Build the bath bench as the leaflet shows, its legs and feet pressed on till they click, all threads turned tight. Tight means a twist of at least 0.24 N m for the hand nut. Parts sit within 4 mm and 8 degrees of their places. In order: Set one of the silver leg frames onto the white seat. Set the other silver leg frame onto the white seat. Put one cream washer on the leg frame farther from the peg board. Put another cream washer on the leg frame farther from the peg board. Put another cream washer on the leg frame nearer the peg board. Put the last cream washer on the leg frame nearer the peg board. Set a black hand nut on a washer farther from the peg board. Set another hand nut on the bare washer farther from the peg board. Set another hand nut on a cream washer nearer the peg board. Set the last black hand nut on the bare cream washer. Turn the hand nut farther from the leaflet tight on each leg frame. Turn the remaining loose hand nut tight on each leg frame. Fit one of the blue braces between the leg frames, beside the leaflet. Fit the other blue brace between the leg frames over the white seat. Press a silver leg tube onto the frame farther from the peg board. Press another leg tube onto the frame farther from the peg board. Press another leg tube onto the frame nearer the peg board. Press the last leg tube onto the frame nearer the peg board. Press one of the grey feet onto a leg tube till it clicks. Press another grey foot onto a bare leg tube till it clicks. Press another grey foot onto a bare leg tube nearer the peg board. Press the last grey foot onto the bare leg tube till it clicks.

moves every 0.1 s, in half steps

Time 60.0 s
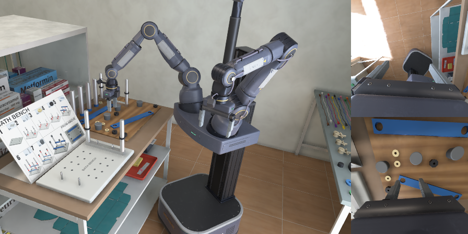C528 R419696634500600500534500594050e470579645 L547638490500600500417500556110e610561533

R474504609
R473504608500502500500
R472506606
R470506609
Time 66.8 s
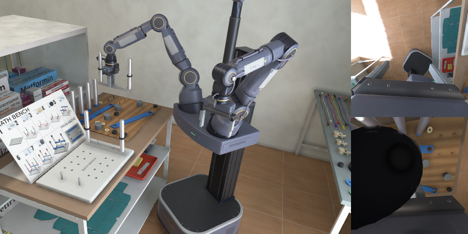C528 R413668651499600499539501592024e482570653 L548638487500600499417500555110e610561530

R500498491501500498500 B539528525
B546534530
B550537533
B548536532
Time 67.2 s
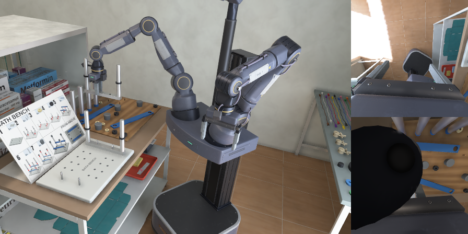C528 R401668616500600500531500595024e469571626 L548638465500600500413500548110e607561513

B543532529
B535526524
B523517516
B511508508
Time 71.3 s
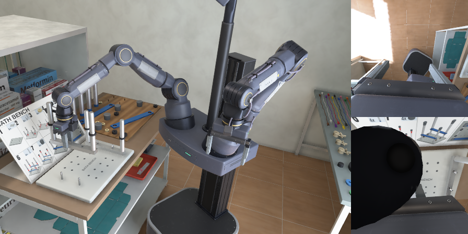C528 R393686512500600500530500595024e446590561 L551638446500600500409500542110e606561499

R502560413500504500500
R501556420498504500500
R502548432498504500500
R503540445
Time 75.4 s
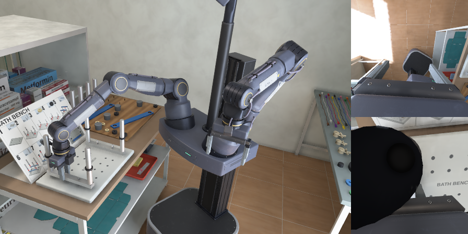C528 R394712493500600500534500594024e443616542 L551638446500600500409500542110e606561499

R500508502
R500508502
R500510502
R502506502
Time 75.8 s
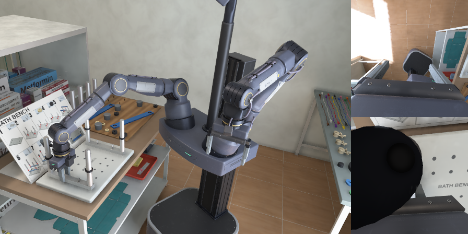C528 R394714493500600500534500594024e442618542 L551638446500600500409500542110e606561499

R502502502
hold
hold
R500498502500500500518
hold
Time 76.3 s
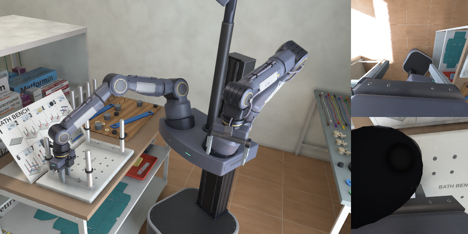C528 R394715493500600500534500594024e442618542 L551638446500600500409500542110e606561499

hold
hold
hold
hold
R502488502
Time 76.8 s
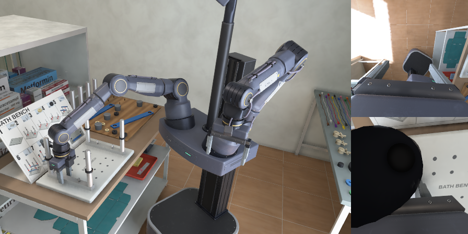C528 R394715493500600500534500594042e442618542 L551638446500600500409500542110e606561499

R502468502
R500450502
R500444502
R505444514500500502500
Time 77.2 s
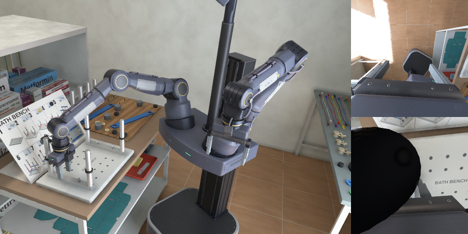C528 R394707493500600500534500594042e443613543 L551638446500600500409500542110e606561499

R514444539
R514440565500500504500e509418551
R508436586502500504500e510416563
R496438593502500504500e510428565
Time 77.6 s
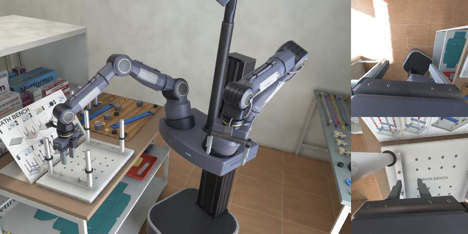C528 R396694505497600500534501594042e446597553 L551638446500600500409500542110e606561499

R487442598502500504500
R481448598502500504500
R475452603
R473460603502500502500
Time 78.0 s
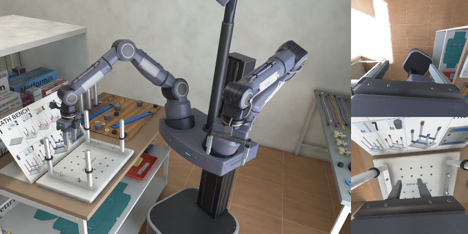C528 R392683525495600502533500594042e448585567 L551638446500600500409500542110e606561499

R473468605502500502500
R476474609
R480482610500500502500
R482492610500500504500
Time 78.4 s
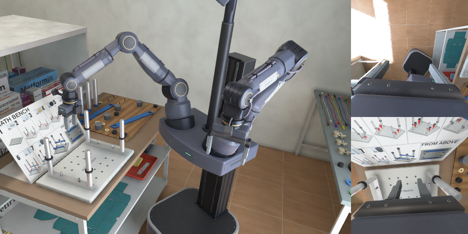C528 R387678544493600502533500594042e449580579 L551638446500600500409500542110e606561499

R486500612
R492508611502500502500
R498516611
R504522610502500502500
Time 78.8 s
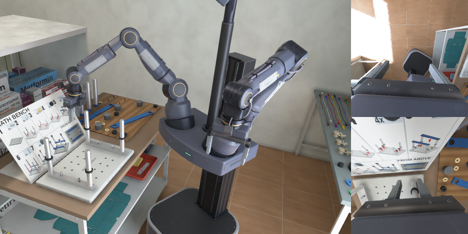C528 R384680570491600503533500594042e451577590 L551638446500600500409500542110e606561499

R508530610500500504500
R514536605
R519540605
R523544598
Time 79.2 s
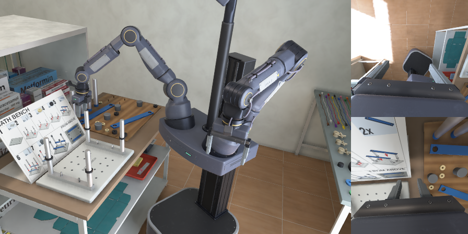C528 R387687592490599503533501594042e451578599 L551638446500600500409500542110e606561499

R527548598502502502500
R529550594
R530548586
R527544578
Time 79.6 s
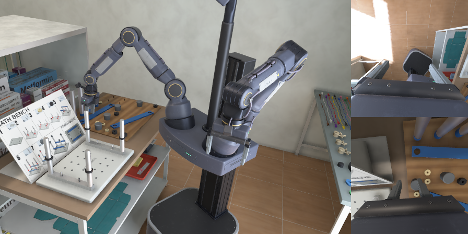C528 R392698611489599504534500594042e450581607 L551638446500600500409500542110e606561499

R522538566500500502500
R517530555
R514522541
R509516531
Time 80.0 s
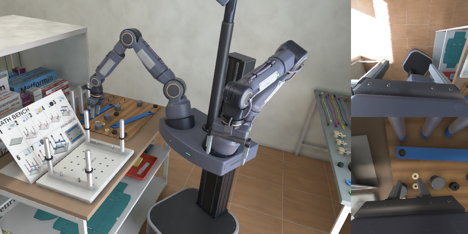C528 R396705623488599504534500594042e449584613 L551638446500600500409500542110e606561499

R507514528
R504510522
hold
hold
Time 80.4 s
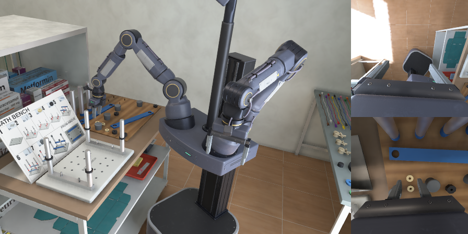C528 R396707627488599504534500594042e449586616 L551638446500600500409500542110e606561499

hold
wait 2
R502498498
hold
hold
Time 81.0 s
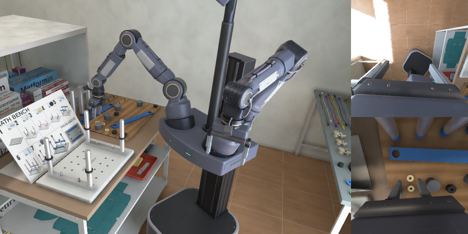C528 R396707627488599504534500594042e449586615 L551638446500600500409500542110e606561499

hold
R504522502
R506546501e481530512
R506558499
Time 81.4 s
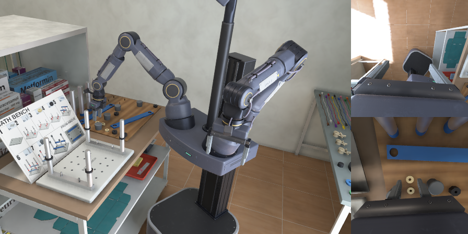C528 R397713627488599504534500594042e447589616 L551638446500600500409500542110e606561499

R502550500
R504532500
R504510502
hold
hold
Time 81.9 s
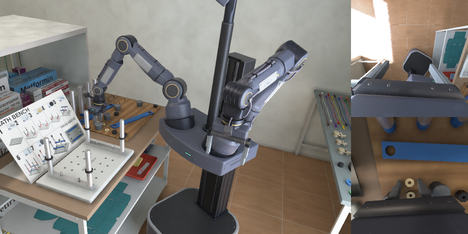C528 R397719627488599504534500594042e444593617 L551638446500600500409500542110e606561499

R502498500500498500460 L502500500
R502498500500498500460
R502498500500500500460
hold
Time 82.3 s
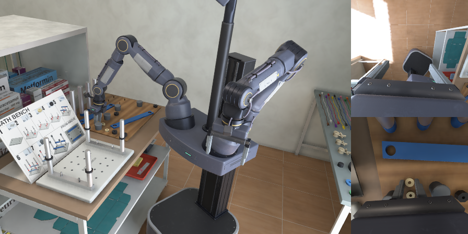C528 R397719627488599504534500594024e444593617 L551638446500600500409500542110e606561499

R502498500500500500472
hold
R502496500
R500484500
R500468498
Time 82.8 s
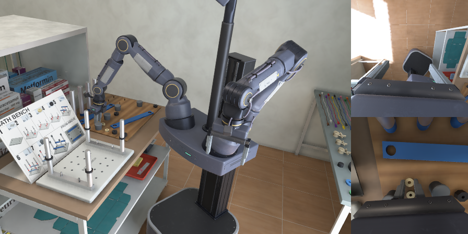C528 R397718627489599504533500594023e444593617 L551638446500600500409500542110e606561499

R499446488
R494426474
R488420451
R482422433
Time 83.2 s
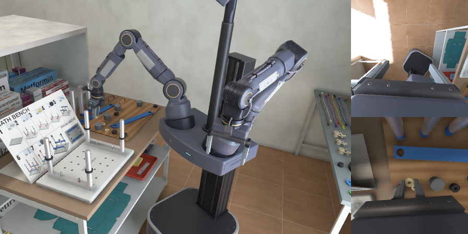C528 R395705621488599504533500594023e449584613 L551638446500600500409500542110e606561499

R481428419
R480436413
R482444407
R481450405500498500500
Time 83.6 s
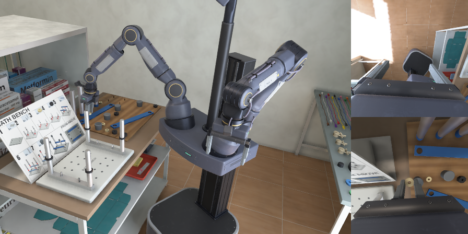C528 R391691604489599504533500594023e453577604 L551638446500600500409500542110e606561499

R481456401
R485462401500498500500
R486466395
R491472396500498500500
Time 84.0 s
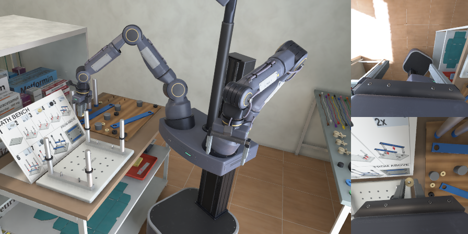C528 R387683583489599504532500595023e453576595 L551638446500600500409500542110e606561499

R492476392
R494482394500496500500
R498490390498496500500
R502498391498496502500
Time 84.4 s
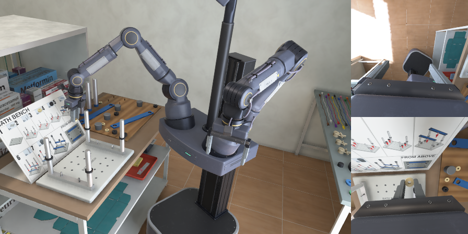C528 R386680560489599504530500595023e452577585 L551638446500600500409500542110e606561499

R508504391498494502500
R511510395500494500500e487522449
R517518394500494500500
R519528398500494500500
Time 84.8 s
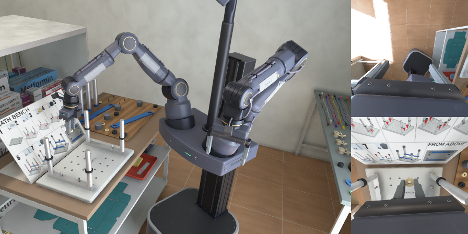C528 R388682538488599504527500596023e449581574 L551638446500600500409500542110e606561499

R523536398498492500500
R523542404498492500500
R520544406500494500500
R516546406500494500500
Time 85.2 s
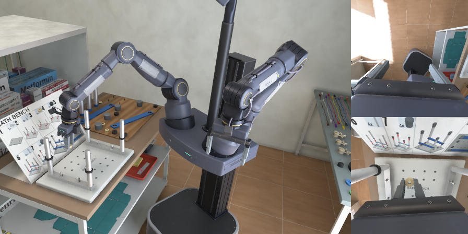C528 R392690517488599503522500598023e447589560 L551638446500600500409500542110e606561499

R506544407500492502500
R496538412498492502500
R487528423
R483518443498498500500
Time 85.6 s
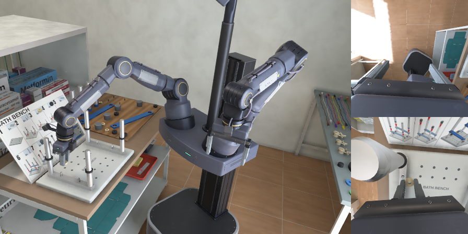C528 R392699499488599502517500598023e446602547 L551638446500600500409500542110e606561499

R487518469
R495522490
R500520502
R500512502
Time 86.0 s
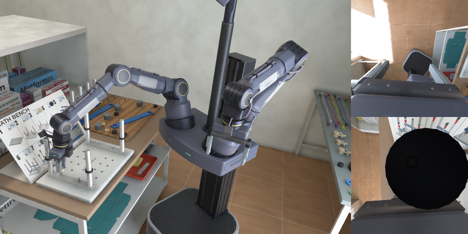C528 R390703495488599502517500599023e445608544 L551638446500600500409500542110e606561499

R500506502
hold
hold
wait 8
R500500502
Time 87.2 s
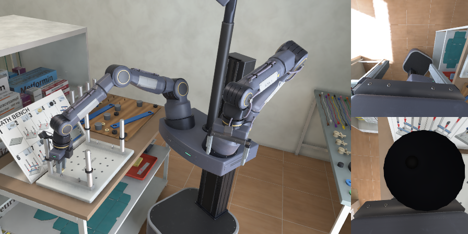C528 R390704495488599502517500599023e445609544 L551638446500600500409500542110e606561499

R500502502
R500504502
R502508502
R502508502
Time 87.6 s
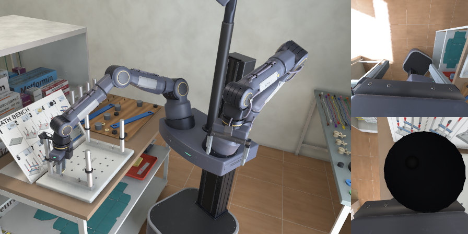C528 R390705495488599502517500599023e445609544 L551638446500600500409500542110e606561499

R500510502
R500508502
R500510502
R502508502
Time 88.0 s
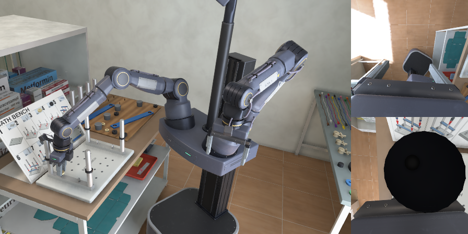C528 R390708495488599502517500599023e444611543 L551638446500600500409500542110e606561499

R500508502
R500508502
R500510502
R502510502
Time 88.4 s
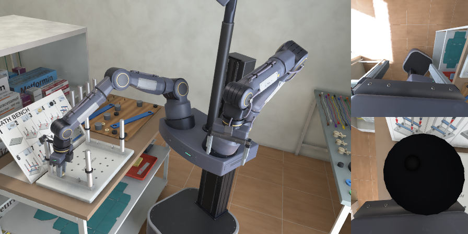C528 R390709495488599502517500599023e444612543 L551638446500600500409500542110e606561499

R500498502
R502498502
hold
hold
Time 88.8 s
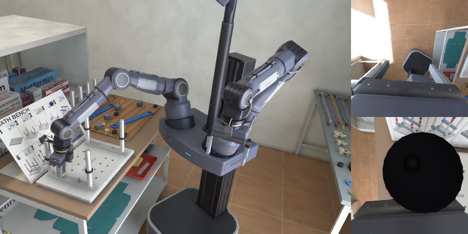C528 R390709495488599502517500599022e444612543 L551638446500600500409500542110e606561499

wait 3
R500500500
R500502498
hold
R500498502
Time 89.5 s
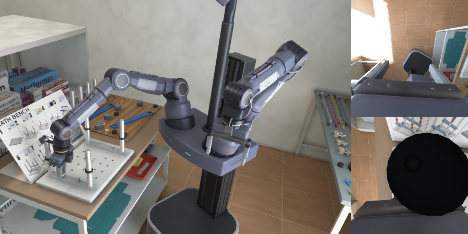C528 R390709495488599502517500599022e444612543 L551638446500600500409500542110e606561499

R502498502
R504498500
hold
R502498500
